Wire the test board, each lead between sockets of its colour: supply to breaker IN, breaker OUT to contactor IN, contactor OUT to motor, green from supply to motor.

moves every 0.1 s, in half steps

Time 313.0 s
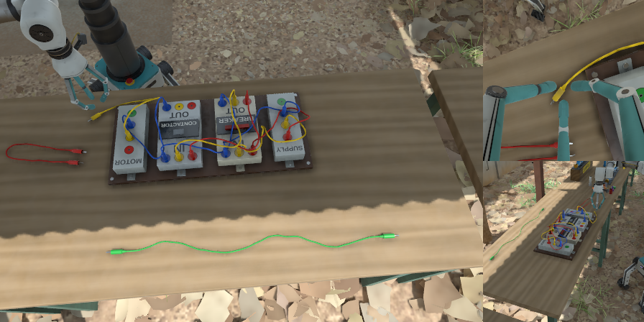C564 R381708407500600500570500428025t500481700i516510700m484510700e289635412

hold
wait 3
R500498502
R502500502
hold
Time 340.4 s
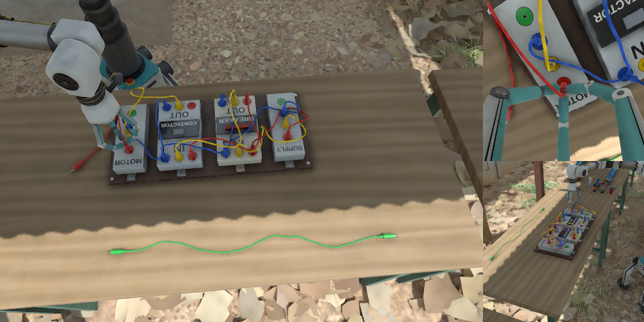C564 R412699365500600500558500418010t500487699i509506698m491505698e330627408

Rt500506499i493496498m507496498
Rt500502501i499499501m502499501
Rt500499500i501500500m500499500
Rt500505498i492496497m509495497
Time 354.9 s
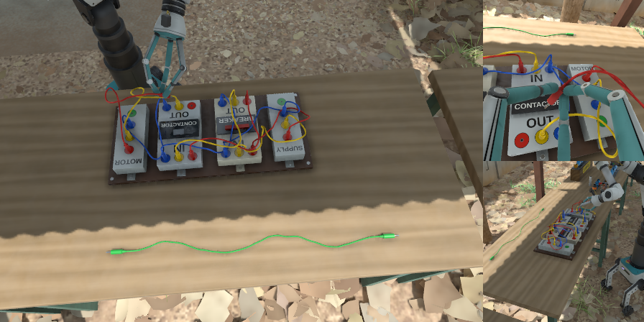C564 R439682393479558421412523541005t500485699i505503698m495504698e396588403

R590530558475444574500e632526633
R574554551477454568500
R553574536480464558500
R528580522487476539500
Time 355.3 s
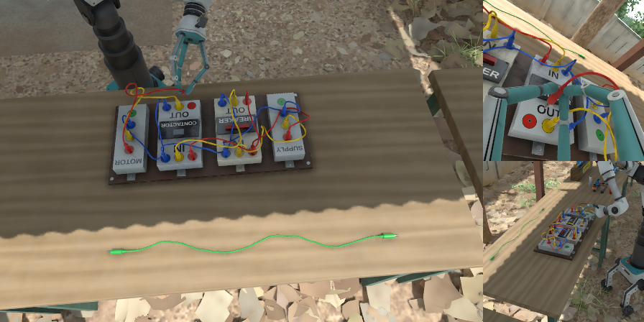C564 R452690400483539410402487513005t500485699i505503698m495504698e415594421

R513572511t500512496i492490495m507492496
R502548506
R500526504
R498510504500498500500t500513496
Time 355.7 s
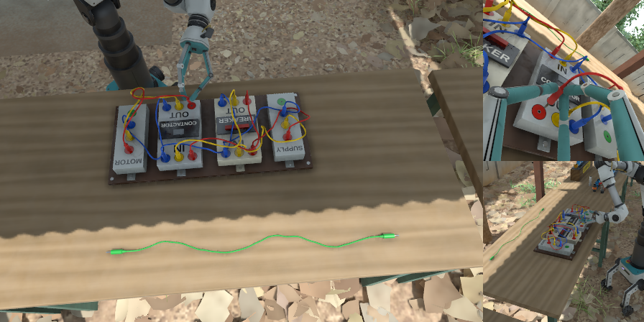C564 R453697401484536408402482509005t500485699i505503698m495504698e421602424

hold
hold
R500498502
R500500502
R500506502500502498500
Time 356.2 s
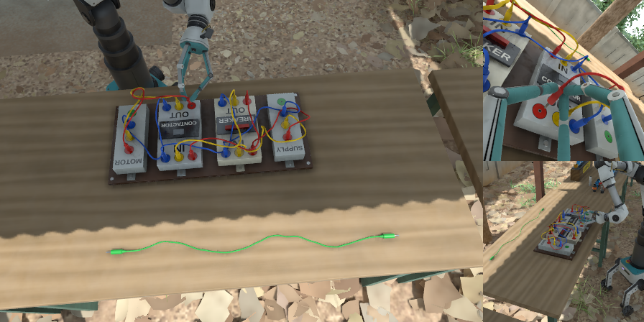C564 R453698401485536408402482509005t500485699i505503698m495504698e421602424

R500514502498502496500
R500516504498502496500
R500516504
R500514504
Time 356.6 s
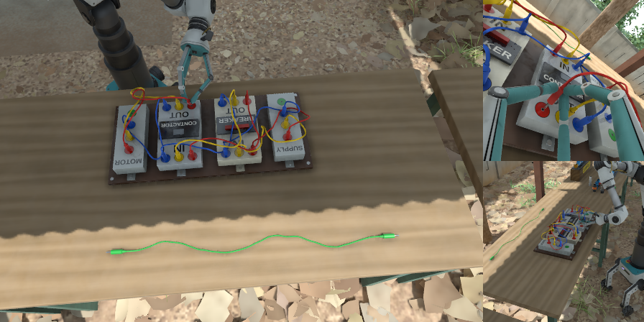C564 R453700401484536408402483510005t500485699i505503698m495504698e422604424

R500510504t500514496m506492497
R501506510
R501500516
R502498522
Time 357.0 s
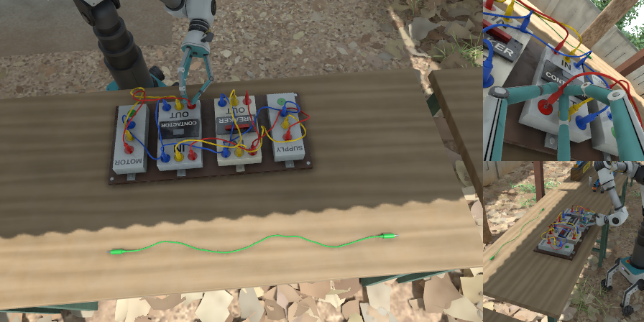C564 R453701401484536408402484510006t500485699i505503699m495504699e423606425

R504500524t500514495i491489495m507491496
R503502520t500516494i489488494m509490495
R501504514t500517494i487487493m511488494
R501506508t500518493i486486492m512488493
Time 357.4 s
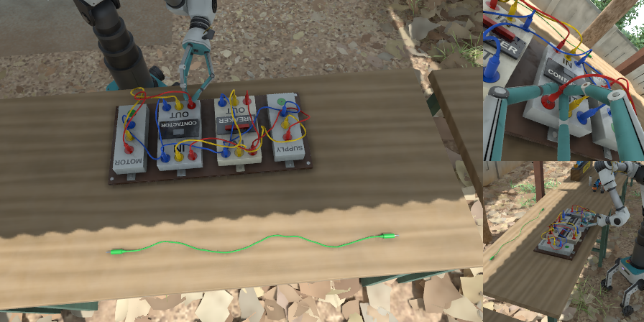C564 R454702404484536408402484510005t500485699i505503698m495504698e424606426

R500508506t500516494
R500508504
R500508502
R498506502
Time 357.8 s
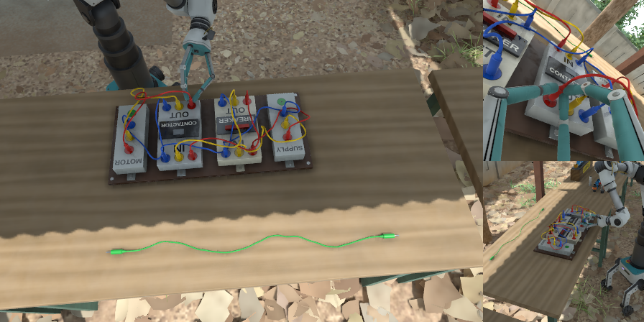C564 R454703404484535408402484510005t500485699i505503698m496503698e424607426

hold
hold
Rm510489495
hold
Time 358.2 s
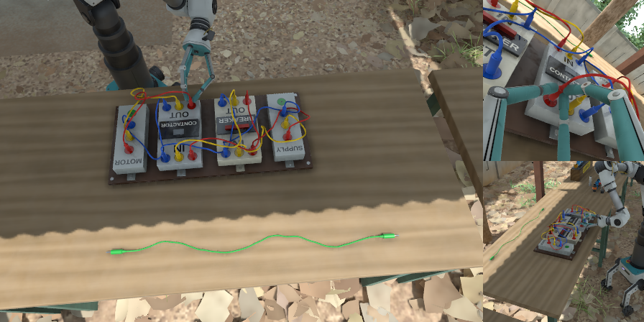C564 R454703404485535408402484510005t500485699i506503698m496503698e425608426

hold
R500500502t500508498i493493497m505495498
R500496500504502500500t500501500i499500500m500500499
R500488498520504497500t500499500i501500500m499500500
R500480494541506491500t500498500i501500500m498500500
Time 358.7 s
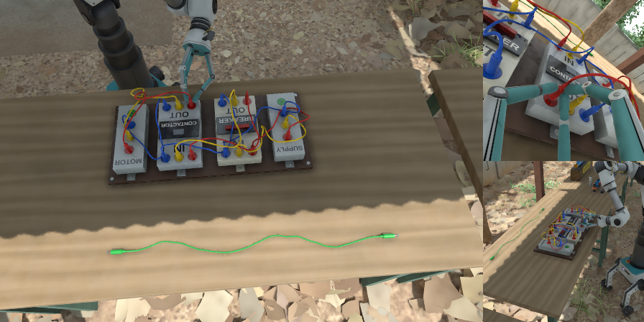C564 R454703404484537409402484510008t500484699i507504699m496504698e424607425

R499470488569510483500t500498500i501500500m498501500e397430381
R501464484591512477500t500498500i502501500m497501500
R501462480606514472500t500497500i503501500m497502500
R502464476614514470500i505502500m495502500
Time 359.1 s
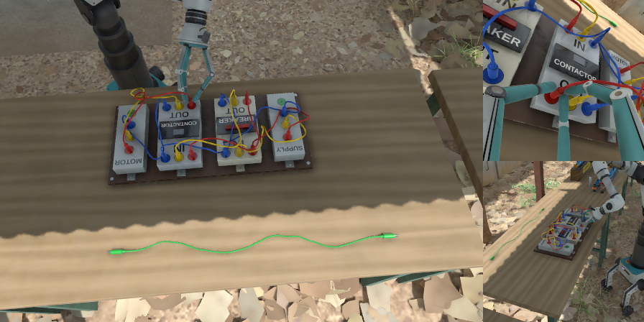C564 R454702403484566427401488511012t500481699i508505699m493505698e405597405

R500470474612514470500t500500499i506503500m494503501
R500476474604514472500t500502500i507504500m494503501e316544367
R500482476585512478500i506504501
R501488484565510481500i500500501m502499501
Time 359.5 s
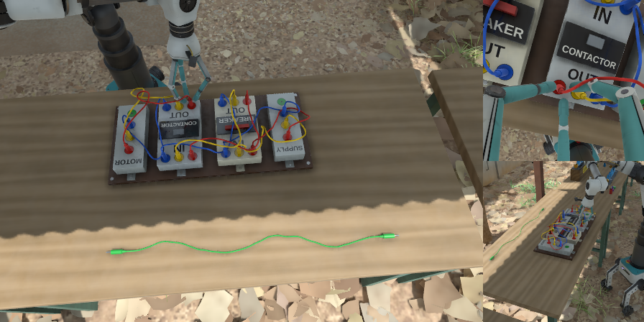C564 R454700403493597477401497514022t500481699i514508699m486508699e377601383

R501492492541506489500t500504500i497498500
Rt500504500i496497500m503498500
Rt500504500
Rt500502499i496497499m505497498
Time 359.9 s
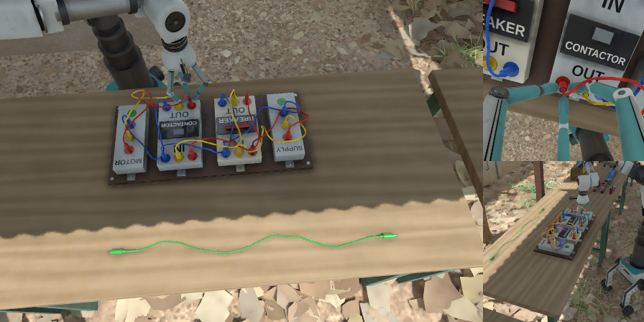C564 R455699402500600500401500517015t500486699i512507699m489507700e369605379

Rt500507497i490494496m512493495
Rt500504500i497498500m502499500
Rt500501502m498501502
Rt500499500i499499500m501500500
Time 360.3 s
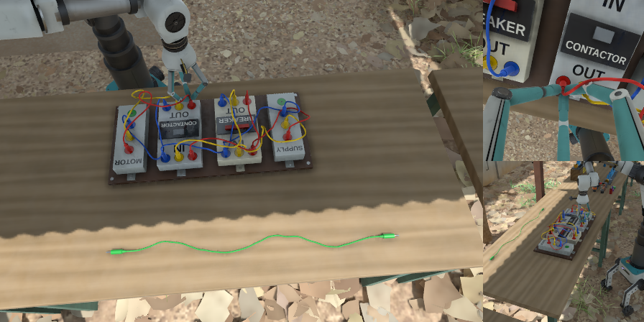C564 R455699403500600500401500517004t500490698i507504698m494504698e369605379

Rt500507497i488493496m512493496
R500500502t500514494i481489491m520488491
R500504502t500510497i487492495m513492495
R500508502
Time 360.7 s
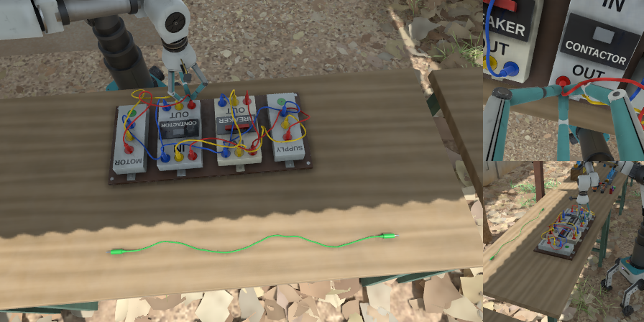C564 R455700402500600500401500517001t500491698i506503698m496502698e369605379

R498518502
R496526502t500511496i485491493m515491493
R492534503t500512495i483490492m517490492
R492536503t500514495i481489491m518489491
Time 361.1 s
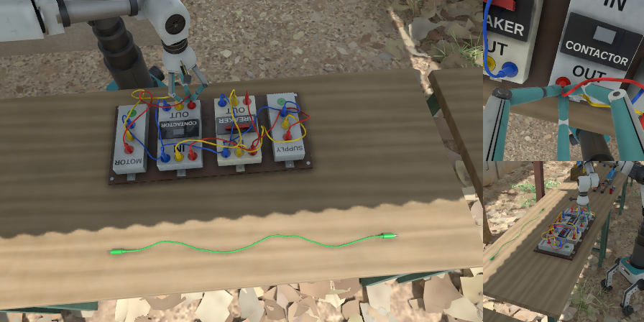C564 R455701402500600500401500517001t500491698i506503698m496502698e369606378

R492530503
Ri481490492m518490492
R494528500
hold
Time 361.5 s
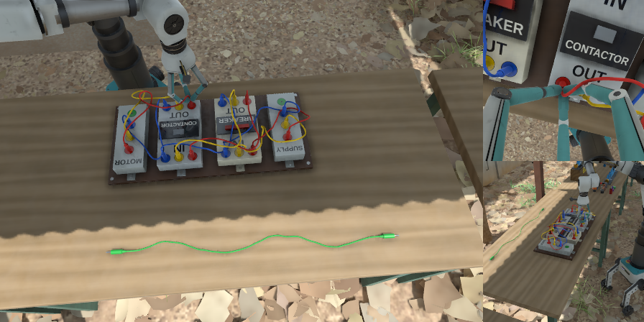C564 R454702403501600499401501517000t500491697i505503697m496502697e368607378

hold
R498510500t500512496i484491494m515491494e500500500
R500492502t500505499i493497498m506497498e498492502
R500460502500500502500t500494502i507504502m492505502e492474507
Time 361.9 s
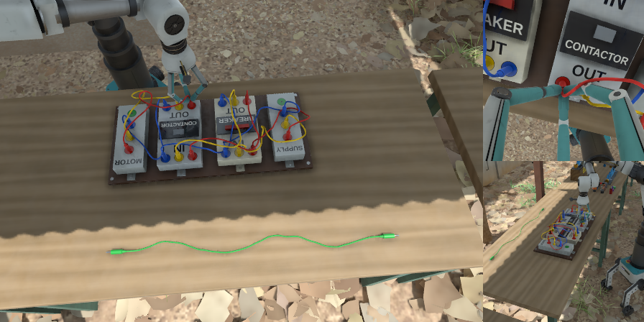C564 R454701403500600500401500517001t500490698i505503698m496503697e368606378

R498426500498504500500t500491502i511506502m487507502
R493390486498528498500t500490501i512507502m486507502
R486374469498558498500t500495500i510506501m493504501e461444511
R475394438500586498500t500499500i507503501e450454506
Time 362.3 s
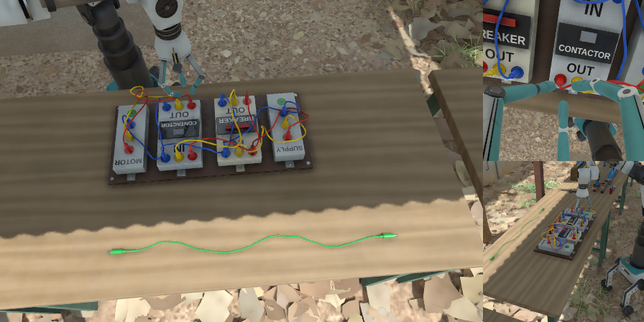C564 R453687400501600499406501533028t500480699i518511700m483510699e365600380

R469422410502604500500i502500500m501500500e444468500
R462454394502614500500i498498500e445486494
R462476389502620500500i497498500e451496492
R462490390500622500500i497499500e453496493
